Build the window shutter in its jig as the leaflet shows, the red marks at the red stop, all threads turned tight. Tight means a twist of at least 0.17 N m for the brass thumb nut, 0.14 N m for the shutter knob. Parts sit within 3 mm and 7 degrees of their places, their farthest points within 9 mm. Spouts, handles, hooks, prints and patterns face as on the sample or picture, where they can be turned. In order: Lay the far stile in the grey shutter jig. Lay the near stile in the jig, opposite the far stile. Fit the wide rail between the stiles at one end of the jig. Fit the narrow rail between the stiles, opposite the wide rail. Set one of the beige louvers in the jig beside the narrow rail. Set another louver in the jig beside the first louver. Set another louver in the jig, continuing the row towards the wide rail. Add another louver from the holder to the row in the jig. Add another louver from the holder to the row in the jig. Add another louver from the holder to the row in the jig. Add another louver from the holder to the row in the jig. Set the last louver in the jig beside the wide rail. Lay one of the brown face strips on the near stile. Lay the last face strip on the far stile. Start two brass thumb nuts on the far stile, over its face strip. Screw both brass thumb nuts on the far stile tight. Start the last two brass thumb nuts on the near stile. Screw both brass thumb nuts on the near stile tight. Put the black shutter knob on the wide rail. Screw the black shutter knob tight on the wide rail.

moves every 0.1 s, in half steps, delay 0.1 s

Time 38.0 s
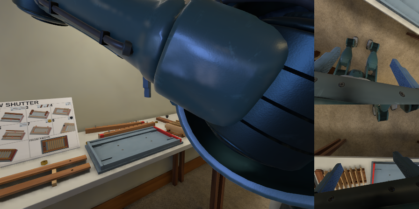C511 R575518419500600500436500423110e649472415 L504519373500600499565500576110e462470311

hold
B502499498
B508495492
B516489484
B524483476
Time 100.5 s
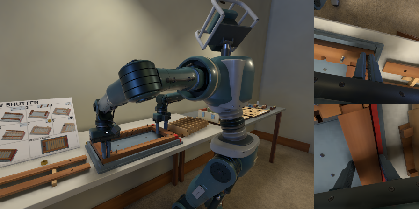C511 R509591472499600500580501559058e565533523 L448587392500600499418499443010e491506336

L516532510
hold
R499496502 L516516510
R499482502 L516488512
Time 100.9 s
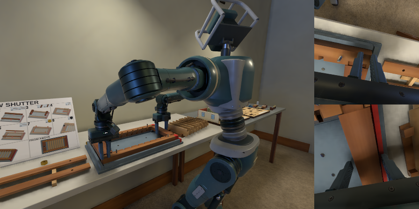C511 R509591472499600500580501559063e565533523 L447587391499600499418499443017e491506336

R499464504 L520456517501506498500
R506448506 L515426516501512502500e517504488
R520448517500498500500 L530430530500528500500e508506493
R540458536500496500500 L547448552500546500500
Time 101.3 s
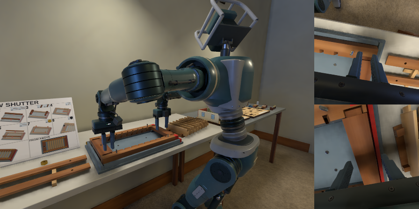C511 R511581474499600500580501560063e565529526 L452575396500600500412500452020e493507334

R560472553500496500500 L561472569500562500500
R574480563500496500500 L568490573500568500500
R579484568499494498500 L571500575500570500500
R580486572499494498500 L570502577500570500500
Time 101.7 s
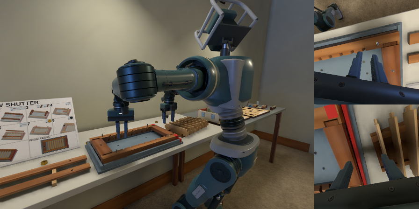C511 R523576484499600500578501562063e575526536 L464571409500600499400500491020e489506337

R580486572502494499500 L570502577499568498500
R580486570502494499500 L569500575501568498500
R582486569499494498500 L571500575502570499500
R582486569499494498500 L569500575500570500500
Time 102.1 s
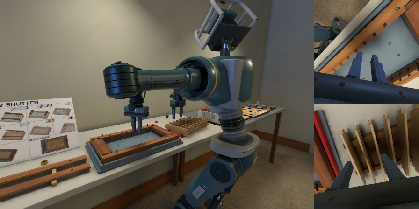C511 R540573500499600500575501566063e595524548 L479571425500600500409500541020e478506348

R580486570499494498500 L569502575500568500500e439496600
R580486570499494498500 L570502577501568498500e446492611
R578484570500494500500 L569500575502568499500
R582484569500494500500 L569500575500570500500
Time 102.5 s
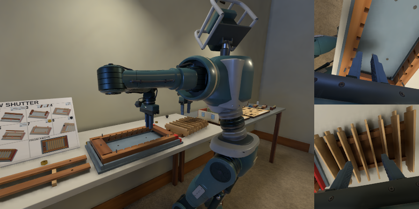C511 R559569516499600500572501569063e625518553 L495571443500600500445500584020e463505376

R580484570502494499500 L569500575500570500500
R580486572501494498500 L570500577500570500500
R580486570499494498500 L569502575502568499500e499498628
R582486569500494500500 L570502577501568498500e511496626
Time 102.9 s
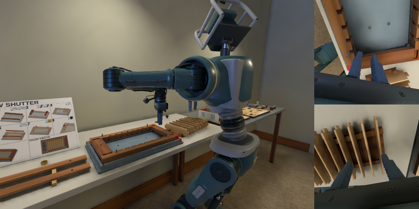C511 R573566529499600500569500572063e643514551 L508571457500600500488500599020e459506397

R579486568500494500500 L569500575500568500500
R575484567500494500500 L571500575500570500500
R566486559 L568500573502568499500
R557490550499496498500 L566500574501566498500
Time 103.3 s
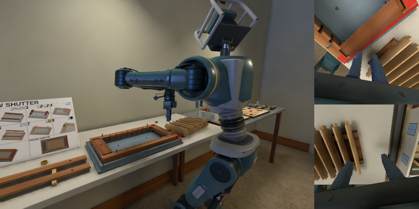C511 R589563544499600500566501575063e663509542 L522571473500600500537500593020e463505423

R543492537 L559508562501558498500
R528496525502498499500 L544522549502546499500
R517498514 L528530531502530499500
L515530514500514500500
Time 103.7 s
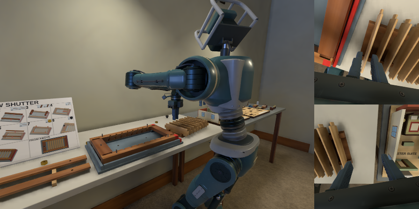C511 R598562551499600501565500576063e672506535 L534575486501600500571499570020e473508442

L504522505
hold
hold
R500500500
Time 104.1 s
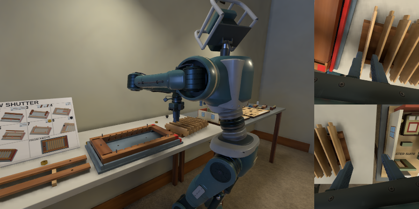C511 R598562551500600501565500576063e672506535 L535578486501600500572499569020e474510443

hold
hold
hold
R504500501
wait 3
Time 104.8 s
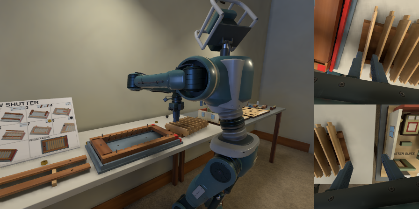C511 R598562551500600501565500576063e672505535 L535577486501600500572499569020e474510443

L500512500
L500524500
L500534500
L500538500
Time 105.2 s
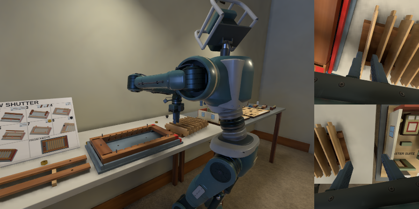C511 R598562551500600501565500576063e672506535 L535581486501600500572499569020e474511443

L500536500
L500532500
L500526500
L502522499
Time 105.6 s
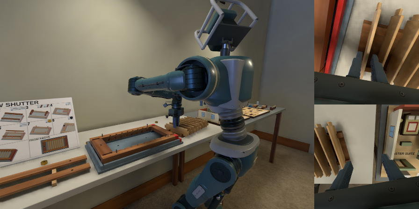C511 R598562551500600501565500576063e672505535 L535588486501600500572499569020e474515443

L500512500
hold
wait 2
L500500500500500500480
hold
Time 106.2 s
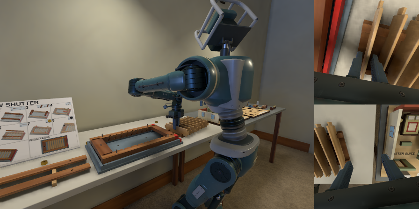C511 R598562551500600501565500576063e672505535 L535590486501600500572499569020e475517443

hold
hold
hold
hold
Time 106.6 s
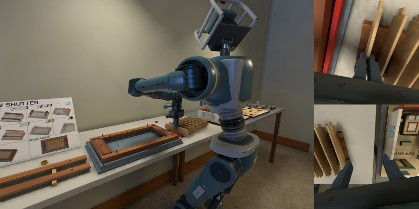C511 R598562551500600501565500576063e672505535 L535590486501600500572499569005e475517443

L500492500
L500480500
L500462500
L500444500
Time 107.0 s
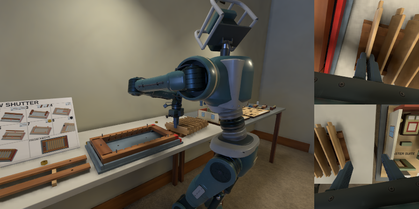C511 R598562551500600501565500576063e672506535 L535586486501600500572499569005e474514443

L500434500
L500434500
L500444500
L500460500e498474499
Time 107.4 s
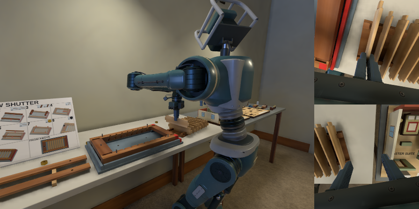C511 R598562551500600501565500576063e672505535 L535574486501600500572499569005e473509443

L500478500e498480501
hold
hold
R500498500 L500500500
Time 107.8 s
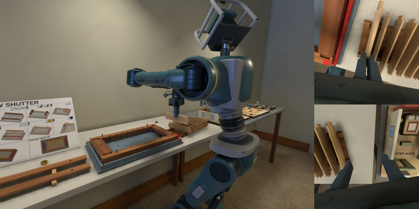C511 R598562551500600501565500576063e672505535 L535570486501600500572499569005e473505443

hold
B497499495
B489495482
B479489465
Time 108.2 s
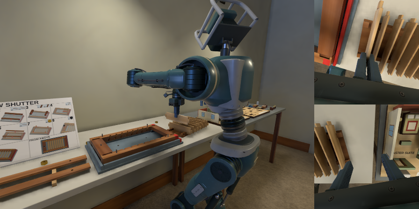C511 R600562551500600501566500575063e673505534 L536570487501600500573499569005e474505443

B470485449
B463483439
B461483436
B465484442
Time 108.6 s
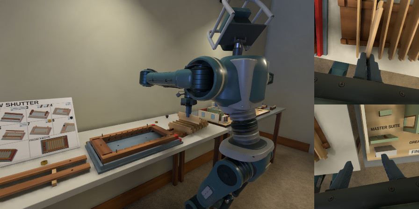C511 R633562542500600501577500564063e698505517 L559570488501600499582499557005e488505453

B472487454
B482491469
hold
hold
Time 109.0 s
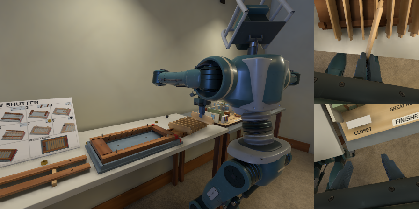C511 R657561531499600501584500554063e723505494 L578570486500600500589500546005e506505462

hold
hold
hold
hold
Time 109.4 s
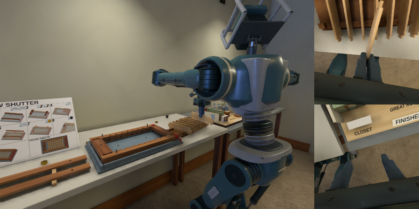C511 R656562531500600501584500555063e722505495 L577570487501600500589499547005e505505462

hold
L487500498499500502500
L471500494495498506500
L446500489493496511500
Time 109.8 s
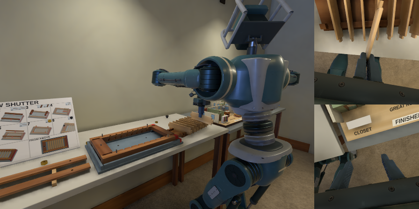C511 R656562531500600501584500555063e722505495 L575570486500600499588501547005e505505462

L424500485490496514500
L406502481488494516500
L395502478487494519500
L393500478485494519500
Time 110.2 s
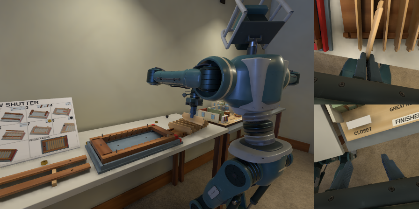C511 R656562531500600501584500555063e722505495 L558570483490599491586513550005e498503455

L389500479484494522500
L391500479486494521500
L392500476485494519500
L393500478485492519500e475486460
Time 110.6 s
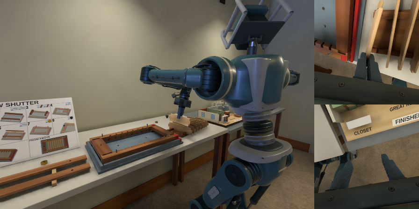C511 R656562531500600501584500555063e722505495 L535570478477595480581531551005e491501446

L394500480485494519500
L399504478484494517500
L408510478486494515500
L430524477491496511500
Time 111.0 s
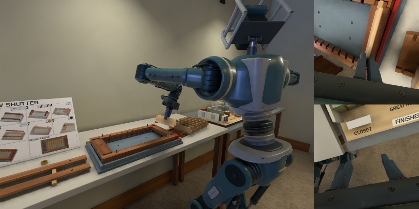C511 R656562531500600501584500555063e722505495 L511571473466588466573547550005e485499435

L456534480
L476532484
L489524491501500502500
L496512495
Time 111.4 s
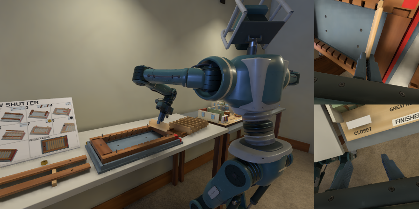C511 R656562531500600501584500555063e722505495 L504577469464586465571550549005e483502432

hold
L500500500
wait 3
L495510497
L490520495
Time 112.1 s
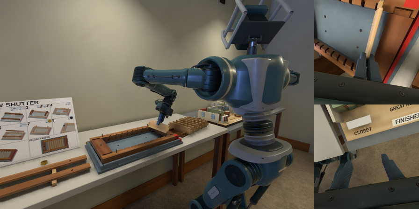C511 R656562531500600501584500555063e722505495 L504578469463586465571550550005e483502432

L487528491
L486528490
L486528490
L487526491498500499500
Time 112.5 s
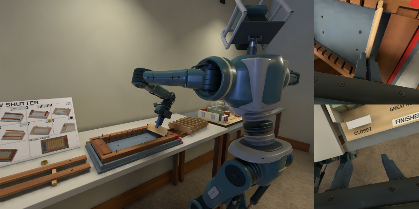C511 R656562531500600501584500555063e722505495 L501584467463586465571550550005e482505430

L491518497
L494508502500500500500
L498504501505502503500
L498506501507504504500
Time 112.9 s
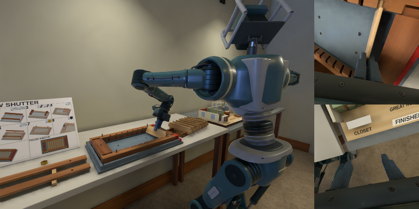C511 R656562531500600501584500555063e722505495 L500587466464586464571551549005e482506430

L498506499507506504500
L498508499506506505500
L497508497
L497508497502502501500
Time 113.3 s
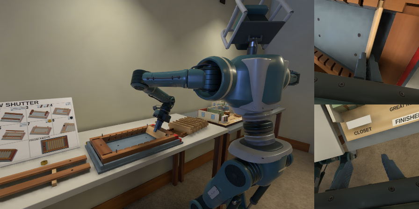C511 R656562531500600501584500555063e722505495 L499588466460586469571551549005e482507428

hold
L499502498
hold
hold
L500502500500500500511
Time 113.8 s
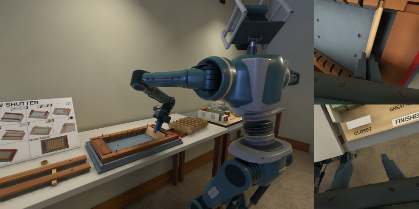C511 R656562531500600501584500555063e722505495 L499589465459586470571550549005e481507428

hold
hold
hold
L503492503
L509480508
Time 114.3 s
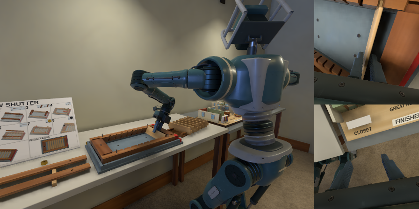C511 R656562531500600501584500555063e722505495 L499589465459586470571550549016e481507428

L519466513e504480513
L527456519501500498500e507474517
L545458532506496492500
L568470546513492481500
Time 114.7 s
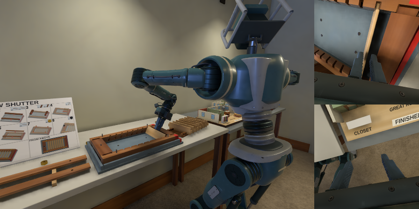C511 R656561531500600501584500555063e722505495 L503583468460587471571550549016e482504430

L585482553520490475500
L593492557523490472500
L593496559522490470500
L591498560522490470500
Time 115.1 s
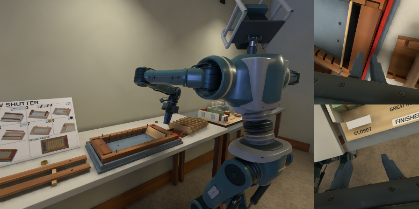C511 R656562531500600501584500555063e722505495 L522578480478596482575528561016e485504437

L581498553522490475500
L568496544521492479500
L552496534516494483500
L536498522511496488500e505498509
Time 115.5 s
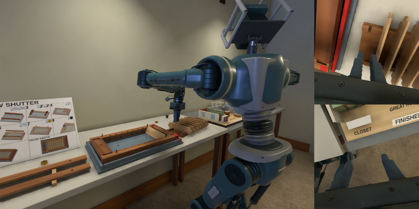C511 R656562531500600501584500555063e722505495 L536578490495600494573508567016e487506441

L521500513506498494500e504496507
hold
L501500502
hold
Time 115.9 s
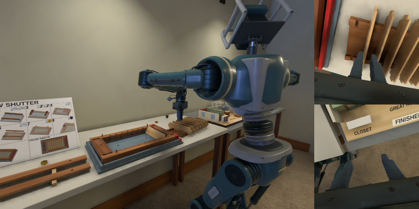C511 R656562531500600501584500555063e722505495 L542578493500600500572500569016e488506442

hold
hold
hold
L498500499
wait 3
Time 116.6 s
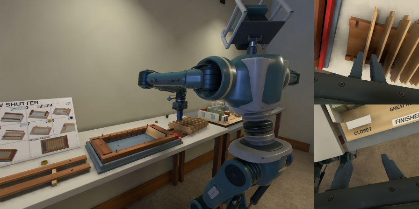C511 R656562531500600501584500555063e722505495 L541578493500600500572500569016e488506442

L500510500500500500504
L500522500
L500534500
L500538500
L500536500
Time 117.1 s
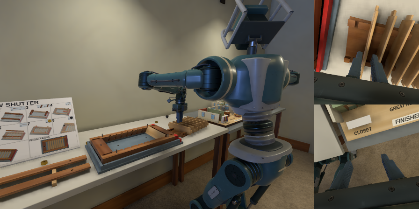C511 R656562531500600501584500555063e722505495 L541582493500600500572500569020e488509442

L500532500
L500526500500498500500
L500520500
L502512499
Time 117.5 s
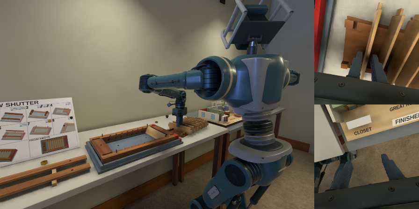C511 R656562531500600501584500555063e722505495 L541589493500600499572500570020e489513443

hold
hold
hold
L500498500500500500480
hold
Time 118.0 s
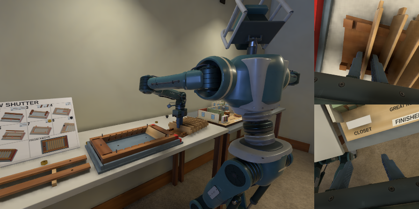C511 R656562531500600501584500555063e722505495 L541590493500600500572500570020e489513443

hold
hold
hold
hold
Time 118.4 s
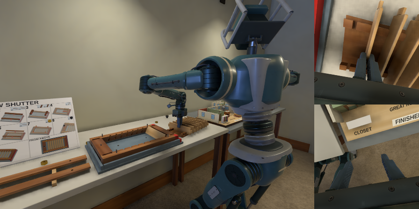C511 R656562531500600501584500555063e722505495 L541590493500600499572500570005e489513443

L500494500
L500480500
L498460499
L493440496498500501500
L477428486494502506500
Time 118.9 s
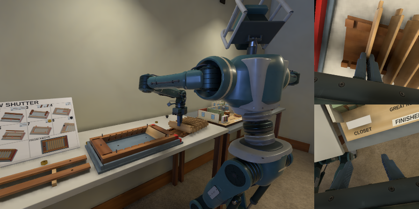C511 R656562531500600501584500555063e722505495 L541584493500600500572500570005e488509442

L451426471485506513500
L428442455478508517500
L409466442473508523500
L399486437472508525500e486476467
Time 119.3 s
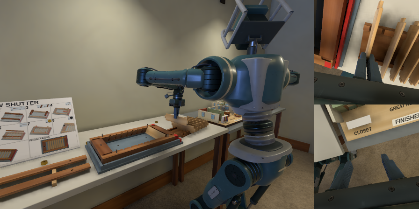C511 R656562531500600501584500555063e722505495 L532571487492599491574512566005e486503438

L397496437473510527500
L400500439473510527500
L405508441474510525500
L418520450481506520500
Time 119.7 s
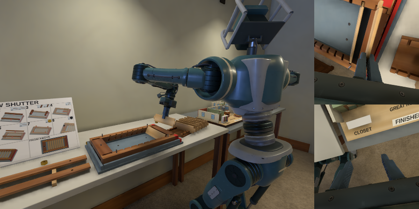C511 R656562531500600501584500555063e722506495 L508570472471591471573541555005e482499428

L442534459489504512500
L467538473495502506500
L481532485
L491520492
